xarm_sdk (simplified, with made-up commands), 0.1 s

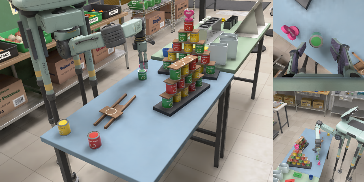R 330 384 103, 1 0 -100, 94 -34 1, 76. Base. Camera 1638 -418 769, -76 43 -48, 53 84 -8
arm.set_servo_cartesian([329.9, 384.2, 103.3, 179.3, -0.1, 69.9])
arm.set_gripper_position(539)
base.move(0.0, 0.0, 0.0)

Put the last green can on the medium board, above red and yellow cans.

arm.set_servo_cartesian([321.9, 383.1, 89.3, 179.8, -0.1, 69.4])
base.move(-0.1, 0.0, 0.0)
